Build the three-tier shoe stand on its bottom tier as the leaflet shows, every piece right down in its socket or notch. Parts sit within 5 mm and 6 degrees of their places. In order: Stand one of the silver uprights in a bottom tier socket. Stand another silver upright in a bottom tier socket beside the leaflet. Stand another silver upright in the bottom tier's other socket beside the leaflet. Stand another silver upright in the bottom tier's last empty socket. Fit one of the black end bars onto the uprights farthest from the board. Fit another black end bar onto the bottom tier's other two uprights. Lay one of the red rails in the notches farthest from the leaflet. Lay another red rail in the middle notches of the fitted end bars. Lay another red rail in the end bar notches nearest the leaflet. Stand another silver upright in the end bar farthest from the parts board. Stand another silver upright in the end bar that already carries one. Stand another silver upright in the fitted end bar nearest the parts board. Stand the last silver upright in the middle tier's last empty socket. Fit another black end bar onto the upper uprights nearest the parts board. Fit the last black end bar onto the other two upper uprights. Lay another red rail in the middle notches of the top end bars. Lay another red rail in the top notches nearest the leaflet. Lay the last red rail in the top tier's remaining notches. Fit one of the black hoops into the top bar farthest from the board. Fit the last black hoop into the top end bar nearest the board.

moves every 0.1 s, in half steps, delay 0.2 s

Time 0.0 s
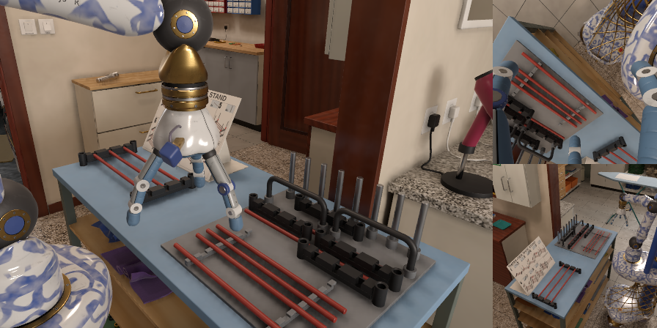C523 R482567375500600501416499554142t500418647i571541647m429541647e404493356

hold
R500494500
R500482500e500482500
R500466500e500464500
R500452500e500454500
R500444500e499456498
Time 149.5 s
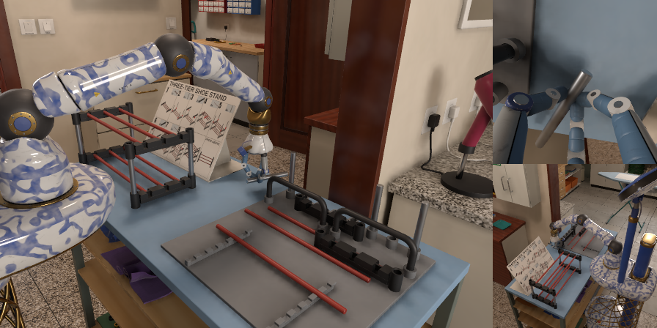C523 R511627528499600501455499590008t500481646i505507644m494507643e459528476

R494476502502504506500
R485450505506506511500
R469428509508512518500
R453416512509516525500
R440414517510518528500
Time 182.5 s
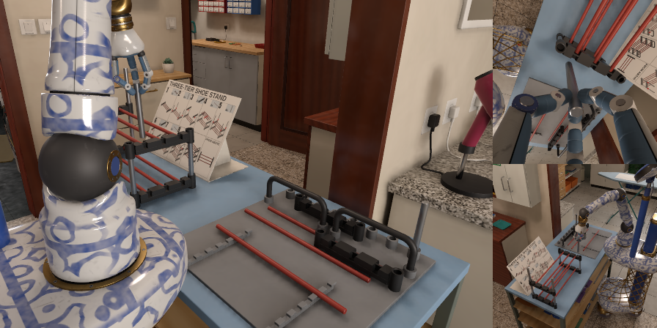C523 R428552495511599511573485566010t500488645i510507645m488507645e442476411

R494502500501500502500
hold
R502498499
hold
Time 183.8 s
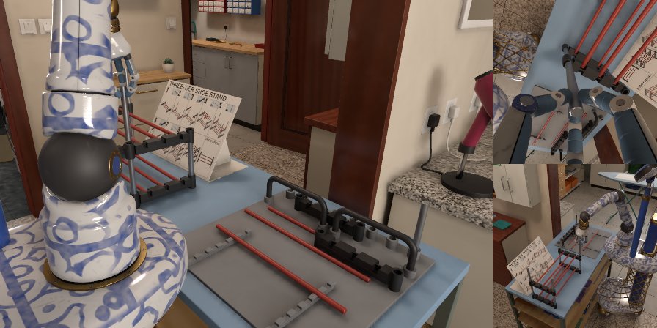C523 R421554495509599509574487567010t500488645i510507645m488507645e441477414

R500510500
R500510500
R502510499
R499512498
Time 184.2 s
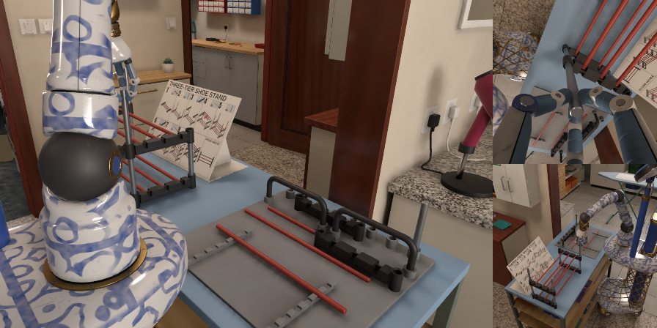C523 R421557495509599509574487567010t500488645i510507645m488507645e441478414

R499512498
R500512500
R500510500m525483480
R500508500
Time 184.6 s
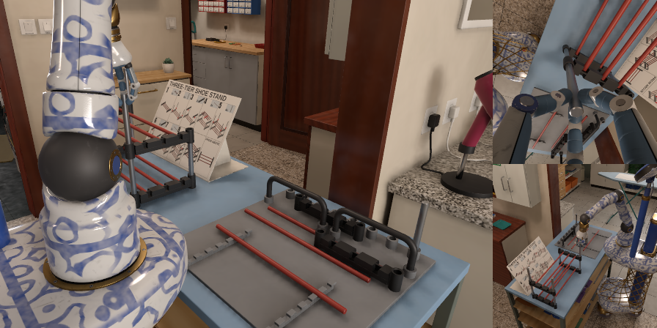C523 R421559494509599509574487566010t500488645i510507645m488507645e441478415

hold
R502502499
hold
hold
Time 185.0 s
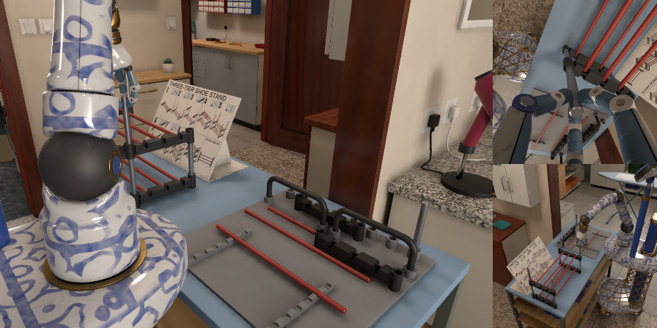C523 R421561495509599509574487566010t500488645i510507645m488507645e441478415

Rt500520488i476487482m523484482
Rt500509495i488494493m511492493
Rt500499500i500500501m500500501
Rt500499500i501500500m499500500
Rt500499500i501501500m499501500
Rt500499499i501501499m499501499
Rt500497500i503502500m497502500
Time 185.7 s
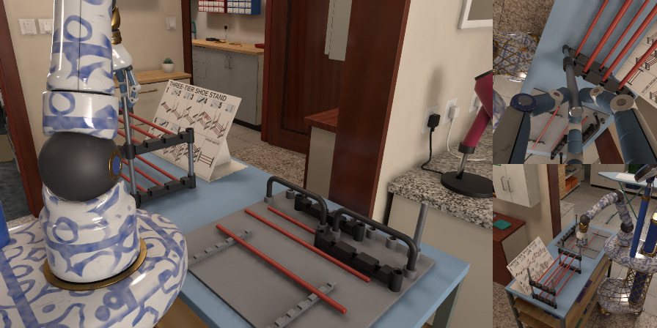C523 R421561494509599509574487566014t500486646i512507646m486508646e441478415

Rt500494500i506503500m495502500
Rt500494501
Ri504502501m498501501
Rt500497501i503501501m498501501
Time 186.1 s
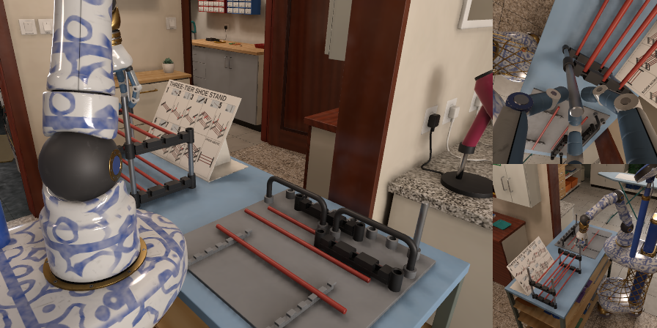C523 R421561495509599509574487566022t500481646i516510646m483510646e441478415

R500484500
R500464500m499501500
R513450495
R533444493
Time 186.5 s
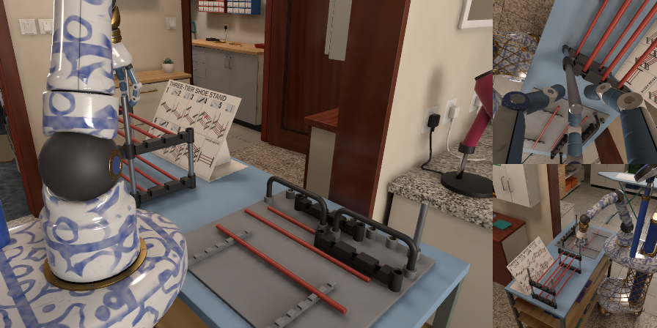C523 R421559495509599509574487567028t500478647i519511646m481511647e441478415

R565454486
R592472479
R611488472498500501500
R617498470
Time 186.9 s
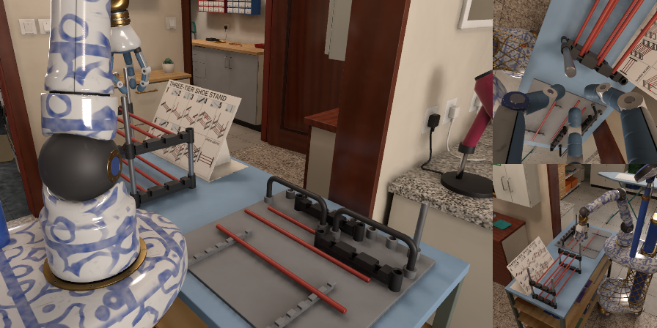C523 R430549493509599509574487567029t500477647i519511646m480511647e442476410

R616508468
R613514467
R613518465
R611520466499500498500
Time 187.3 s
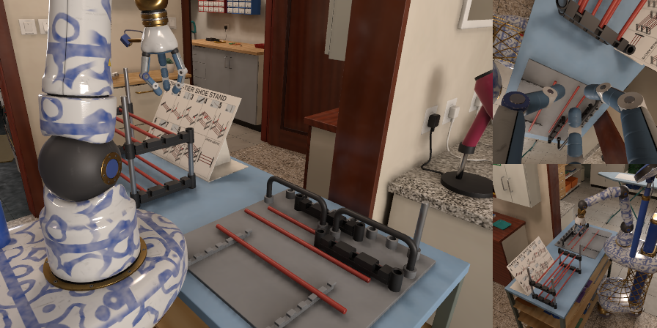C523 R454549486508599509574488567029t500477647i519511646m480511647e446473402

R611522466501500497500
R610524464
R608526463501500496500
R608530463501500496500
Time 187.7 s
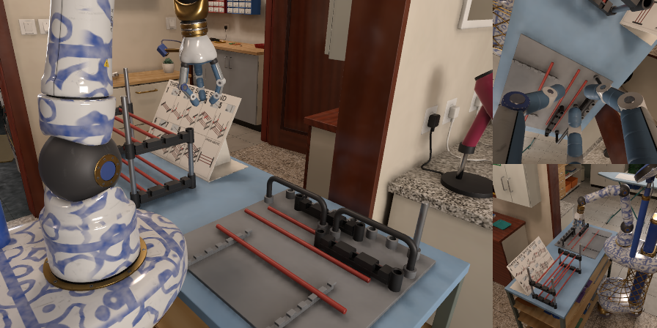C523 R477554480509599509573487567029t500477647i519511646m480511647e449473398

R608532463502500495500
R607532461
R605532461
R608534463503500497500
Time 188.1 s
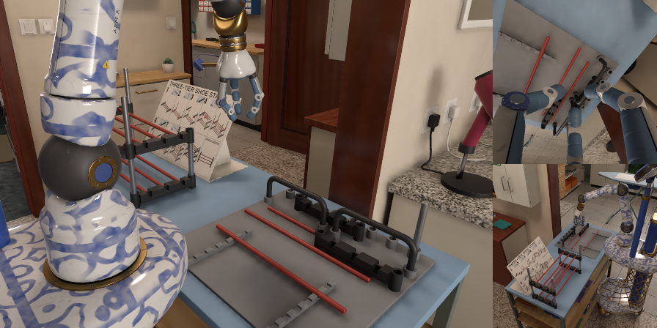C523 R500560472511599511573485567029t500477647i519511646m480511647e454473399

R607534461502500495500
R604534459502500495500
R603534462502500495500
R607536461
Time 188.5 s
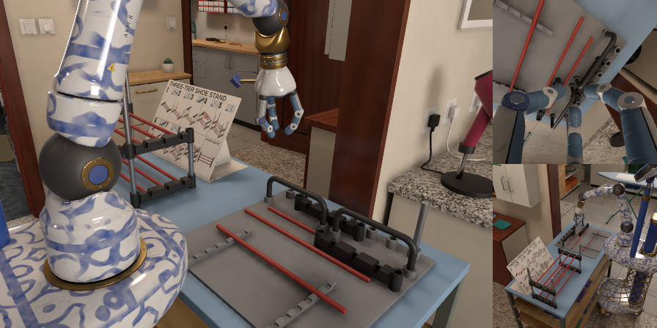C523 R522567464512599512573483567029t500477647i519511646m480511647e462476401

R607536461502500495500
R605536461
R603534462502500495500
R605536461502500495500
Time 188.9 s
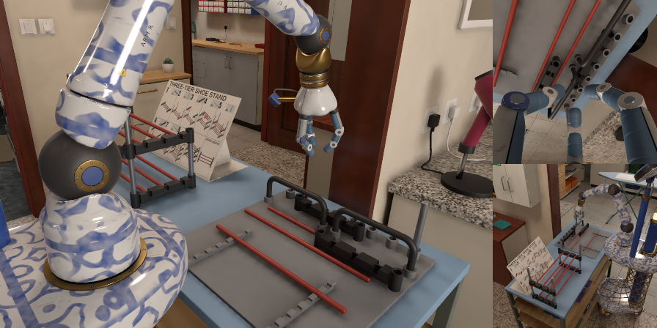C523 R545575457514598514572480566029t500477647i519511646m480511647e474480404

R605536461502500495500
R603534462503500497500
R605534461503500497500
R606534463504500494500
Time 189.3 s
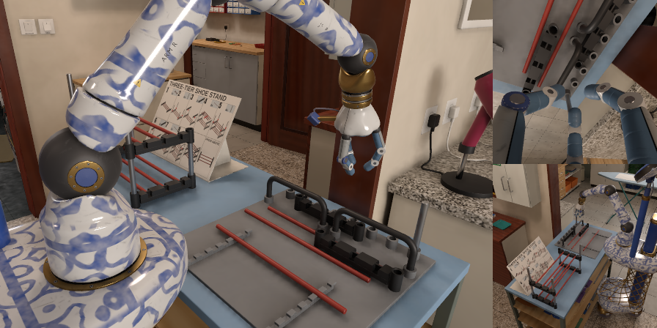C523 R567582449516598515572478566029t500477647i519511646m480511647e488488405

R606534463
R605534466504498494500
R588530474
R567524481502500495500
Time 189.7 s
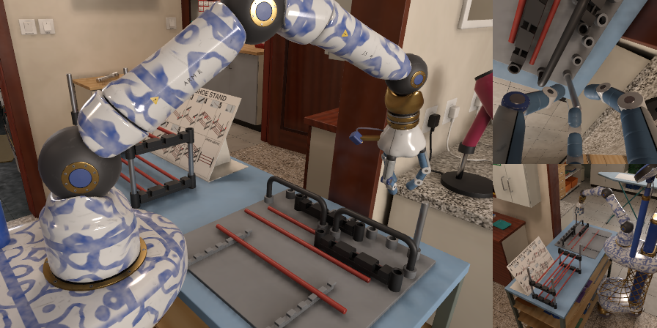C523 R589589441518597517571475566029t500477647i519511646m480511647e504502403

R539514491
R514506497
R503500501501500497500
hold
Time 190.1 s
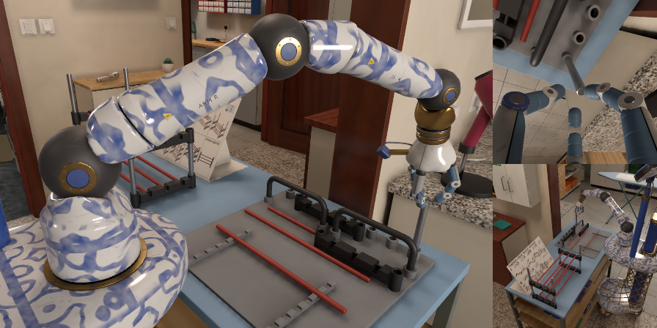C523 R601594437519596519570473566029t500477647i519511646m480511647e513515401

R498498501
hold
R501506504
R506526513504502499500
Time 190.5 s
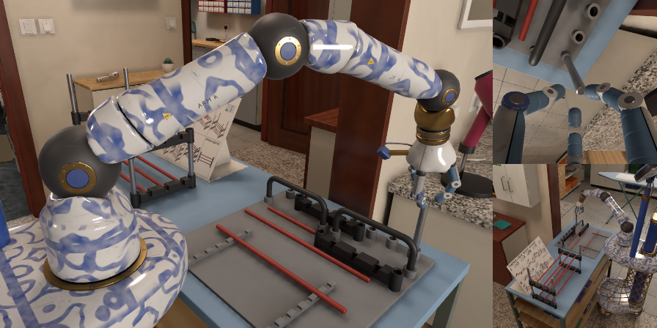C523 R601593437520596519570472566029t500477647i519511646m480511647e513514401

R509544520506504498500
R508546516
R505536509
R503518501
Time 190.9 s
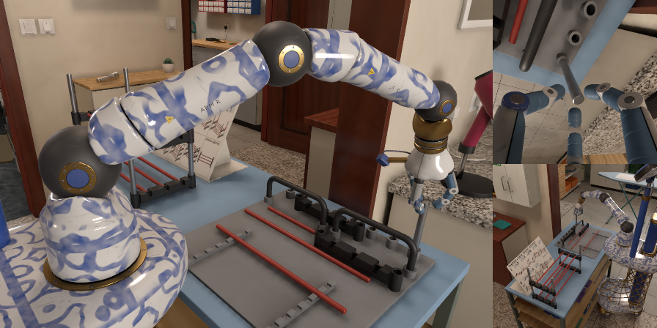C523 R602600440521595521571470564029t500477647i519511646m480511647e515517402

R500504500
hold
Rt500504500i497498500m503498500
Rt500505500i496498500m508495500
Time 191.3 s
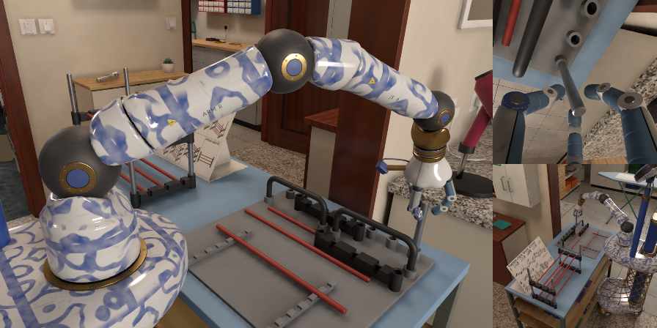C523 R603603440521595522571470563029t500477647i519511646m480511647e516520402

Rt500505500i496498500m504498500
Rt500505500i496498500m505497500
Rt500505500i496498500m504498500
Rt500504500i496497500
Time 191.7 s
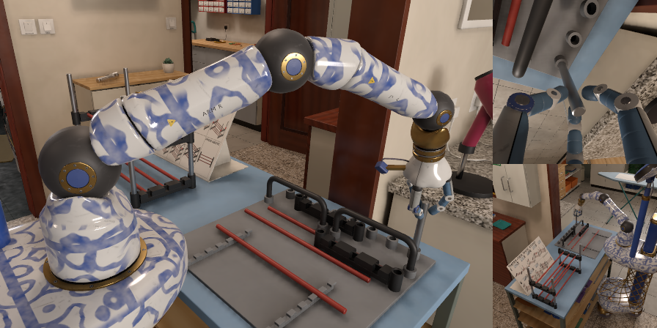C523 R603603440521595522571470563019t500482647i516509647m485508647e516520402

Rt500507497i491495496m509495495
Rt500515491i480488487m520488486
R500498500t500520488i476486482m525486481
R500488500t500516490i479488485m521488485
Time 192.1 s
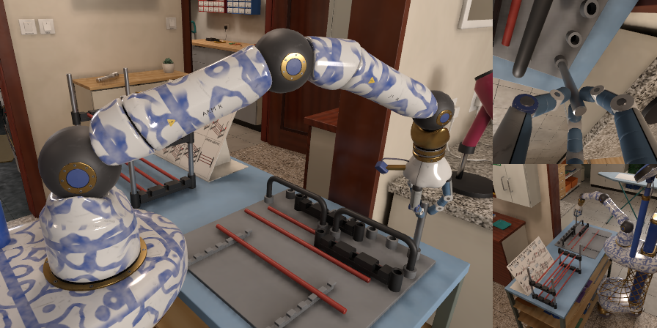C523 R603603440521595522571470563012t500486647i513507647m488507647e516520402

R500476500t500517490i478487484m522487484
R500472500t500518489i476486482m524486482
R500472500t500520488i474485480m526485480
R500472500
